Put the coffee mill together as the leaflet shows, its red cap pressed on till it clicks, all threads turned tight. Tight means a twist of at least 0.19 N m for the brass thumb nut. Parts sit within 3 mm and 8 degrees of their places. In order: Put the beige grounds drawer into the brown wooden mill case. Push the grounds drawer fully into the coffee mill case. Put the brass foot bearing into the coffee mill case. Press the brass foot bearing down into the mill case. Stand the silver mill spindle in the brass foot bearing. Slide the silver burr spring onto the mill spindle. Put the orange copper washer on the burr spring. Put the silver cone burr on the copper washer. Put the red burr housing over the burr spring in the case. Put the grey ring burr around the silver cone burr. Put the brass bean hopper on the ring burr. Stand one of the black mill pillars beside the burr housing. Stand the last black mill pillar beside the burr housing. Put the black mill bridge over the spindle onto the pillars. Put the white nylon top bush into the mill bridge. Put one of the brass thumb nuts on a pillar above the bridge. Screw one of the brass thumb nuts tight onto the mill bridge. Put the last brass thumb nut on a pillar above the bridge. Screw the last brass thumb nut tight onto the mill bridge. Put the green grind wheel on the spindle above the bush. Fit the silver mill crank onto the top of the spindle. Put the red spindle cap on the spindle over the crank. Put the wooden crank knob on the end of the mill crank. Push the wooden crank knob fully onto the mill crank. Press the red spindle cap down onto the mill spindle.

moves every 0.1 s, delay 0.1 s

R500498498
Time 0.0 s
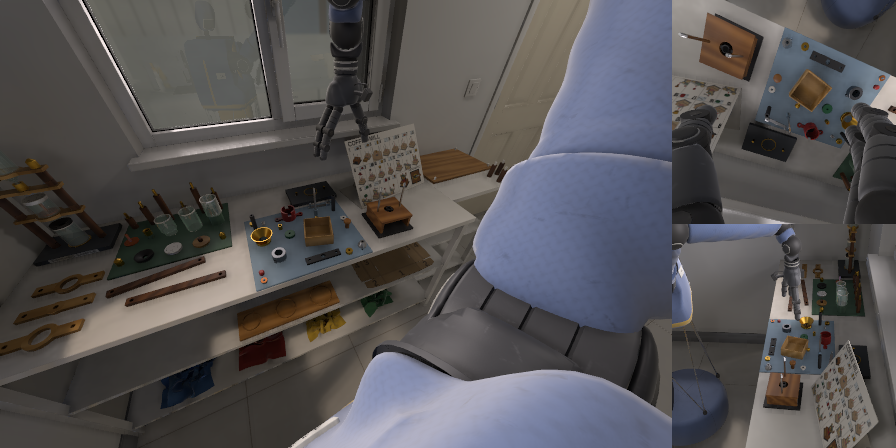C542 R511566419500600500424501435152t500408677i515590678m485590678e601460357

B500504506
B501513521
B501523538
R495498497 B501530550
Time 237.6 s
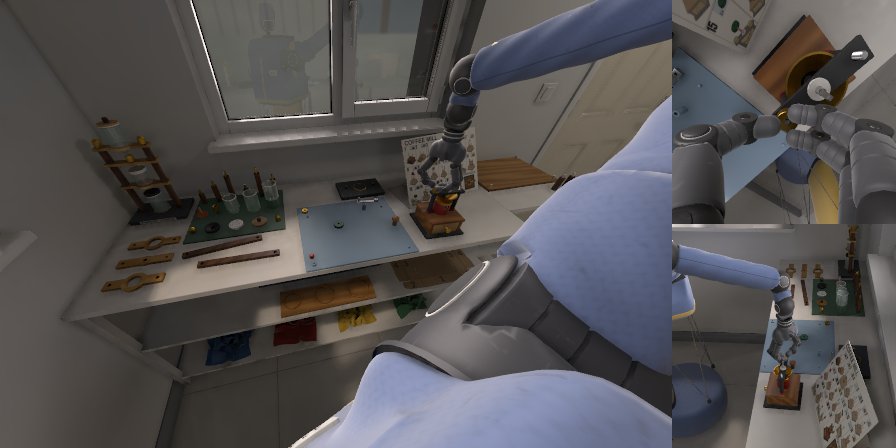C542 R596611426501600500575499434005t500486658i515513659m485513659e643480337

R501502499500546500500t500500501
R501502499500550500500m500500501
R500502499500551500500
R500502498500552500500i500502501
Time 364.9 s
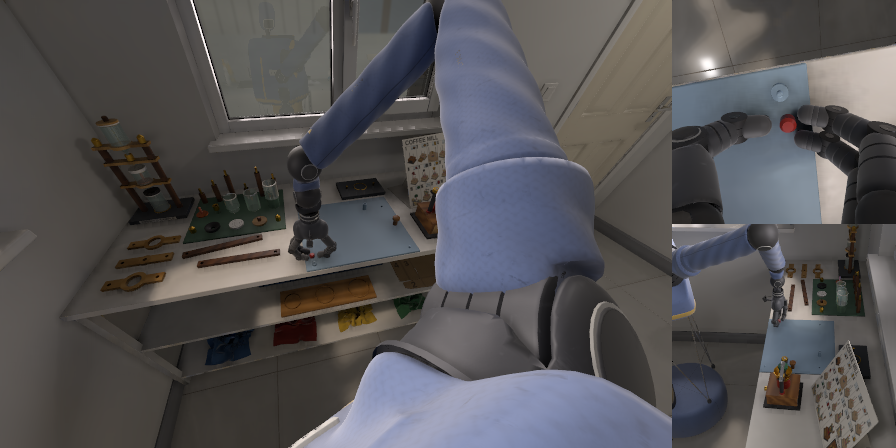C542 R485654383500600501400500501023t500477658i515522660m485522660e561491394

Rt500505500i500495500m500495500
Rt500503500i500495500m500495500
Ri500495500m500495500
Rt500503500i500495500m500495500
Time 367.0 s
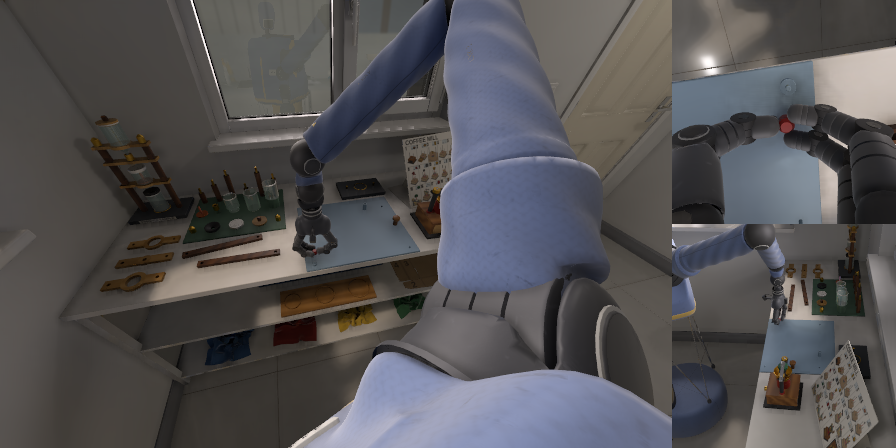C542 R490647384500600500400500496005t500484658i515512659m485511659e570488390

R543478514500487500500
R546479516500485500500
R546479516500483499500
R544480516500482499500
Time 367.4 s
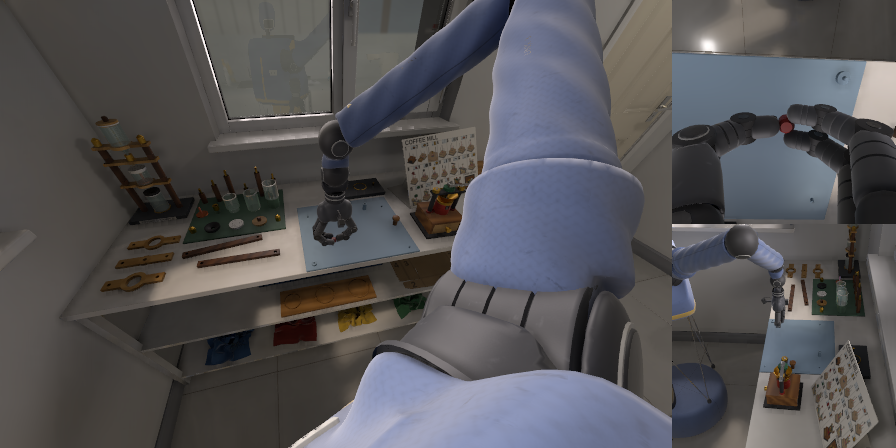C542 R508639391499600500404499474005t500484658i515512659m485511659e595487382

R543481515501483499500
R541481514501483499500
R539482514501483499500
R538482514500483499500
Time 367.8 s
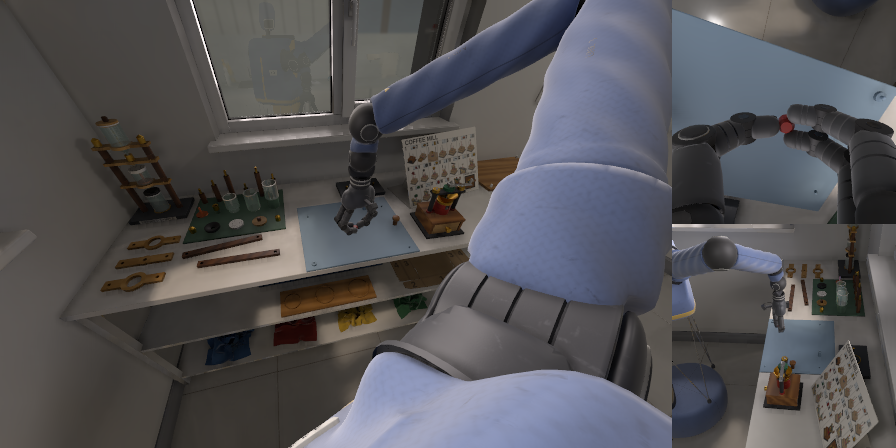C542 R526631397498600500414498450005t500484658i515512659m485511659e617489371

R539482514500482498500
R539482514501482498500e525494476
R539482514501482499500e522491475
R539481514501482499500e519489474
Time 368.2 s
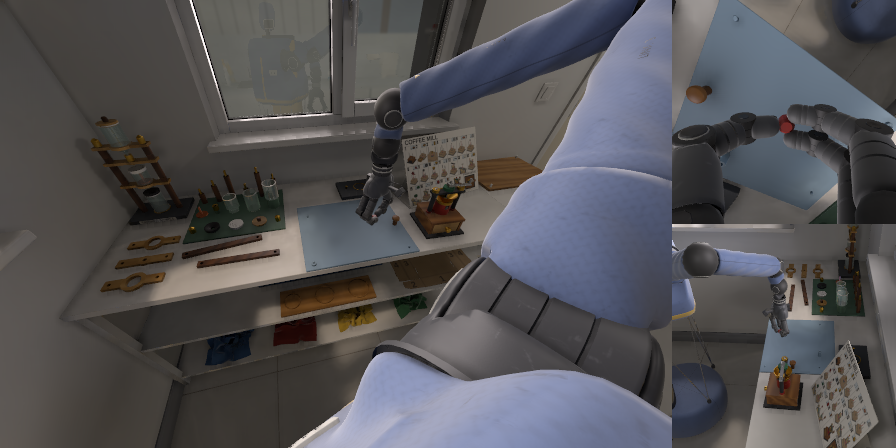C542 R543625404498600499430498429005t500484658i515512659m485511659e630488359

R539482514501482499500e515487475
R539482513500482499500
R539482513500482499500
R539482514501482499500
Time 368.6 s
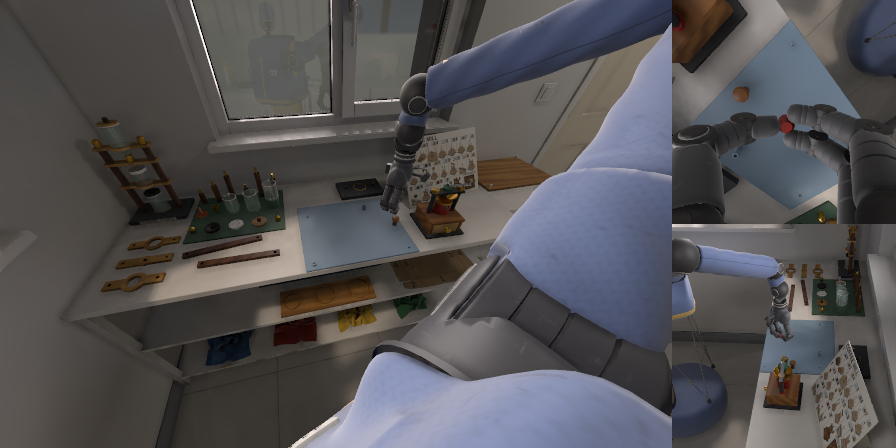C542 R560618410499600499452499412005t500484658i515512659m485511659e636481348

R539482514501482499500
R541481514500483499500
R542480514500483499500
R543479515500482499500
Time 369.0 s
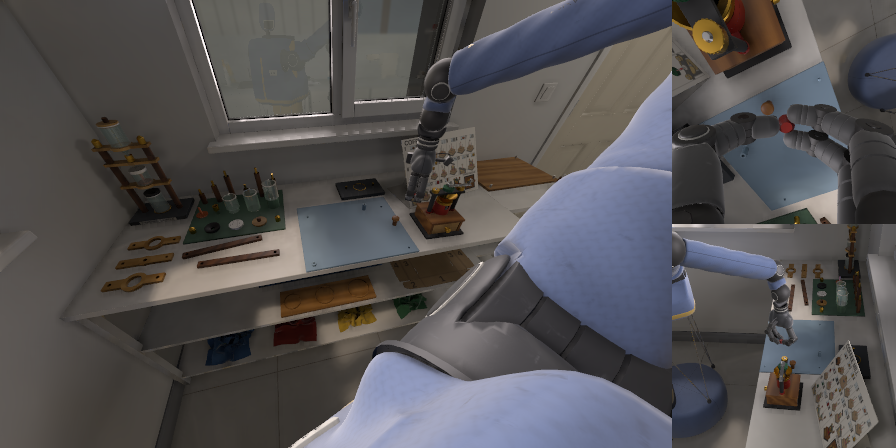C542 R575611415499600499473498404005t500484658i515512659m485511659e637476340

R545479515501482499500e495483485
R545480516501483500500e494484487
R546479516500484499500e493487491
R543484515500486499500e494491496
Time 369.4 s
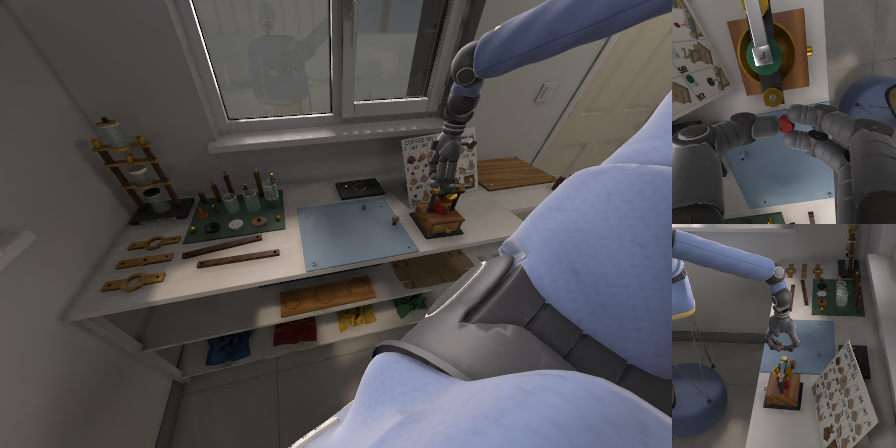C542 R597602424499600499502499400005t500484658i515512659m485511659e635467331

R539490514501488499500
R526501508501491499500
R512509503500494499500
R502509500
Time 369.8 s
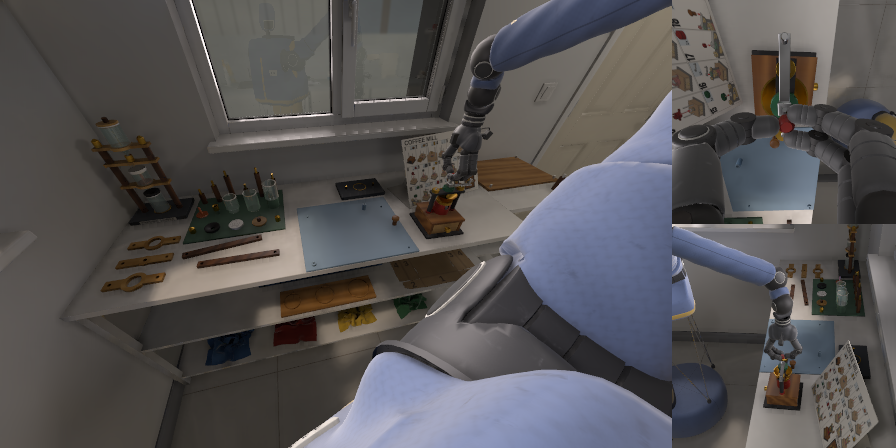C542 R609602428500600498516498401005t500484658i515512659m485511659e634466331

hold
R500499498501500500500
hold
R500498498
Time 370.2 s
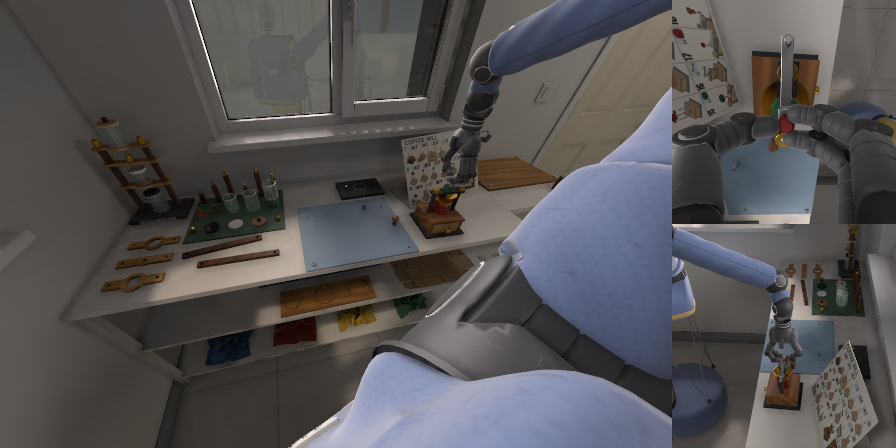C542 R609603428500600499517499401005t500484658i515512659m485511659e635466331

R499499498
R499500498
R499501499
R500503499
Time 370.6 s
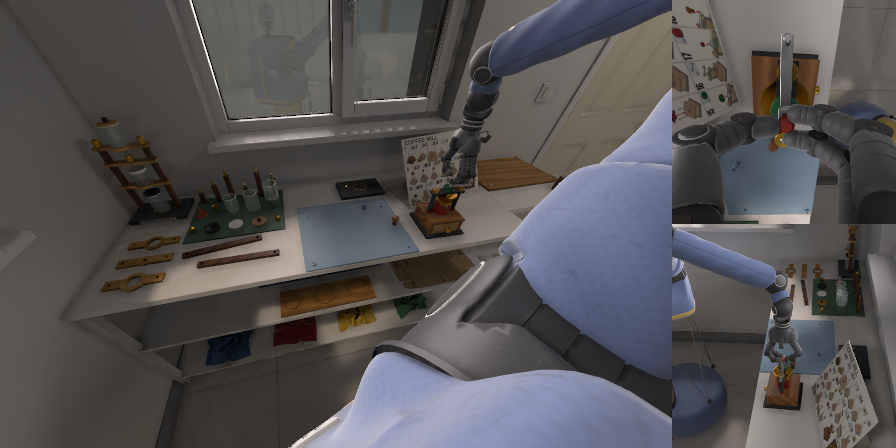C542 R609604428500600499517499401005t500484658i515512659m485511659e635467332

R500503498
R500503498
R499503499
R499503499
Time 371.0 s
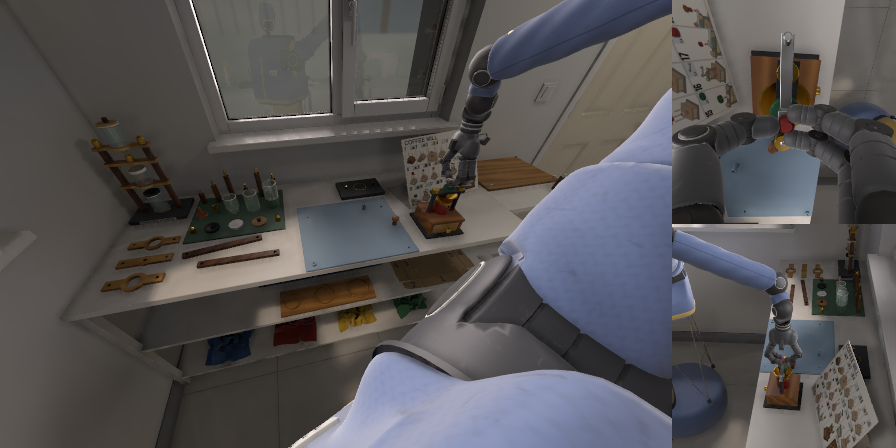C542 R609605428500600499517499401005t500484658i515512659m485511659e635467332

R500501498
hold
R500499498
hold
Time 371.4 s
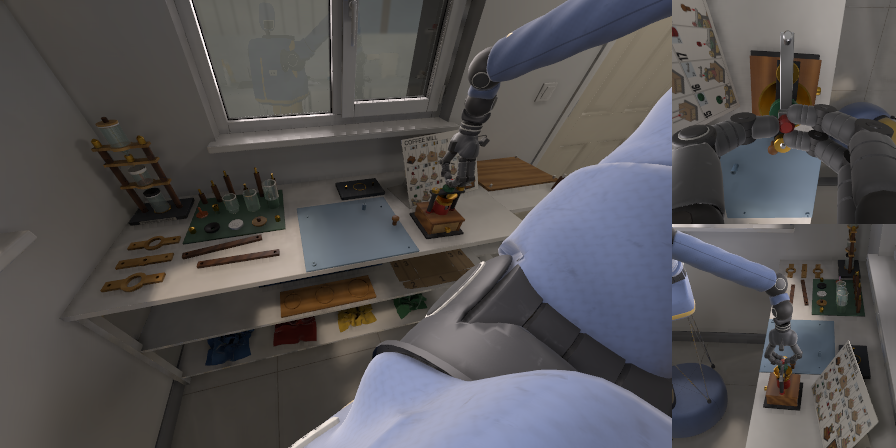C542 R609606428500600499517499401005t500484658i515512659m485511659e635468333

Rt500503499i500497499
Rt500501500i500499500m500499500
Rt500499500i500501500m500501500
Rt500498500i500502500m500502500
Rt500497500i500503500m500503500
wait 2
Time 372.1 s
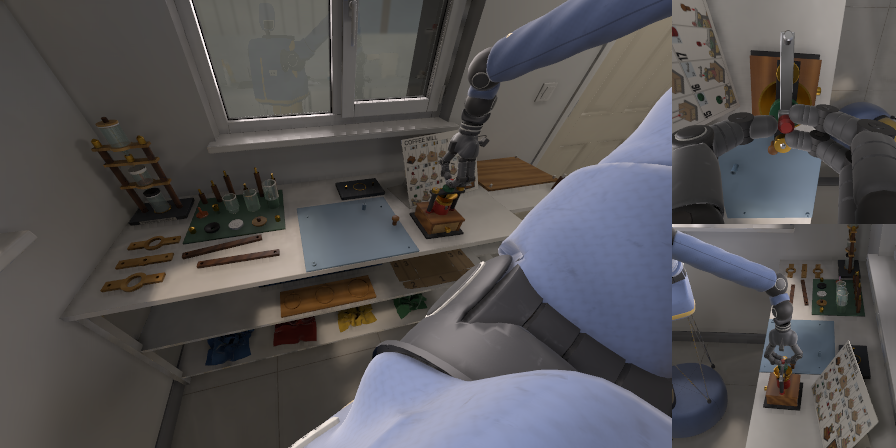C542 R609606428500600499517499401011t500481658i515515660m485513660e635468333

Rt500501500i500501500m500503500
Ri500501500m500503500
hold
hold
R500493499
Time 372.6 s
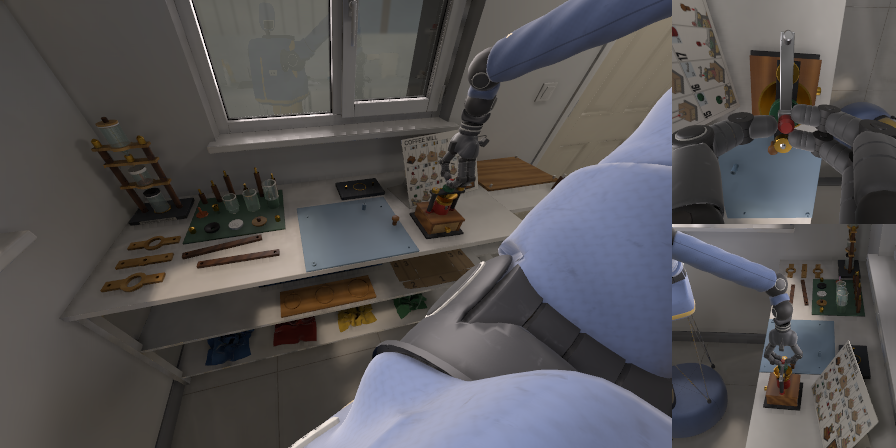C542 R609606428500600499517499401012t500482658i515516660m485516660e635468333

R500488499
R499489503
R499494508
R499500509
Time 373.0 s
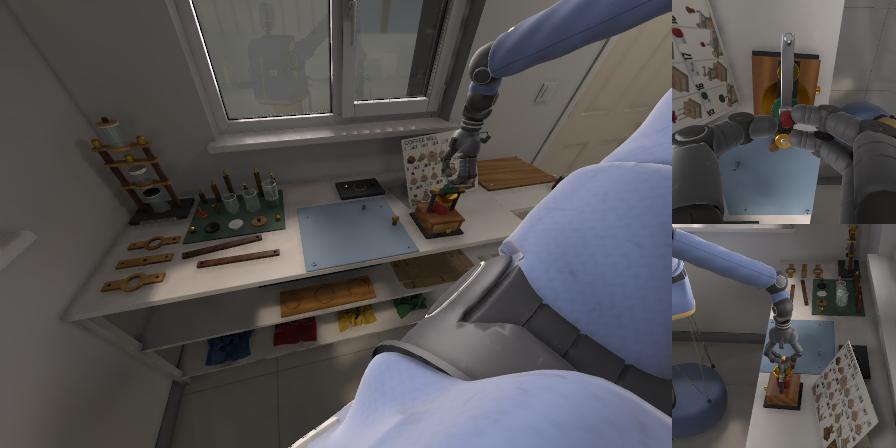C542 R609603429500600499517499401012t500482658i515517660m485516660e634467333

R499504505501500500500
R499505501
R500506498i500501501m500501501
R500508498
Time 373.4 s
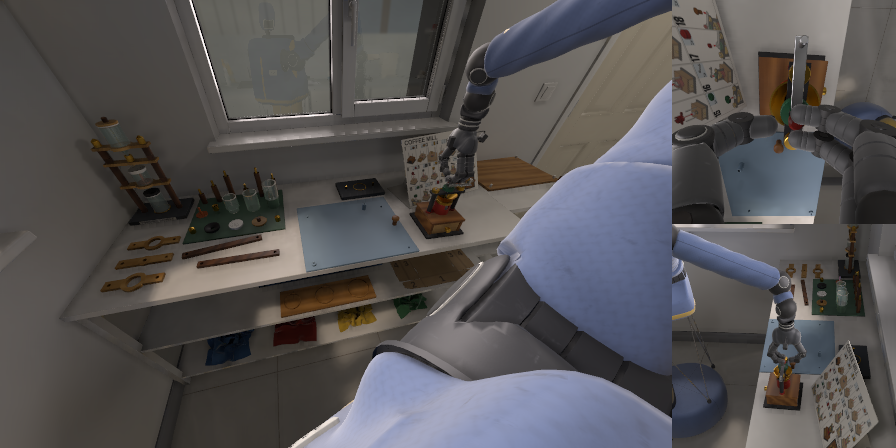C542 R608604432500600500516500401011t500482658i515516658m485516658e634468335

R500510498i500502503m500502503
R500509499i500503504m500503504
Rm500504505
Ri500504505
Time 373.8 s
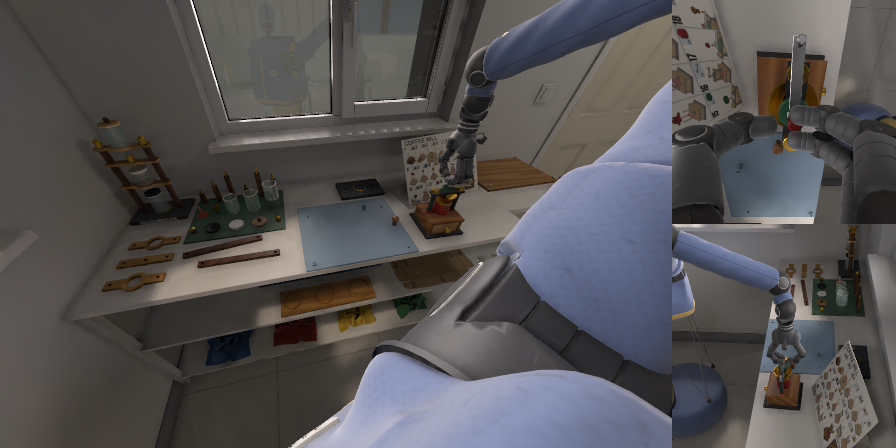C542 R609605432500600499516499401011t500482658i515515657m485515657e635469336

Ri500505506m500505506
Rt500497500i500509506m500509506
R500500499t500488500i500519506m500519506
R500489499t500487501i500523506m500523506
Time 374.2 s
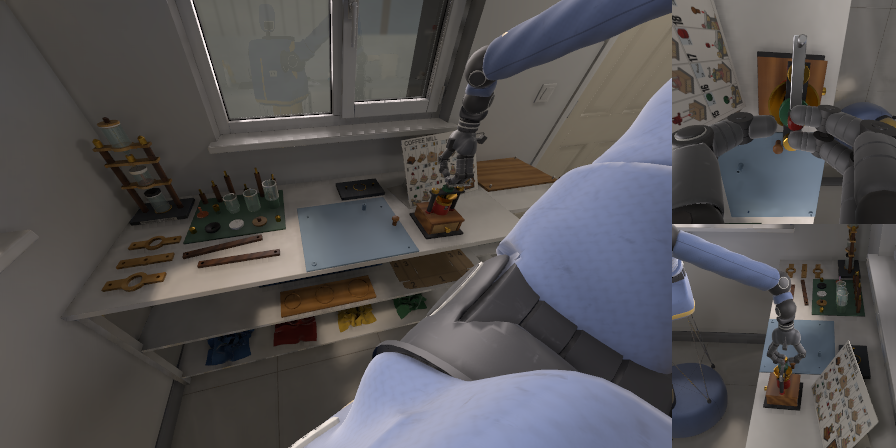C542 R609604432500600499516499401020t500477658i515520659m485520659e634468336

R497477498501498500500i500522504m500522504
R492464496501494501500i500507500m500507500
R484474494501489500500t500499500i500496498m500496498
R477495494501485500500i500492497m500492497
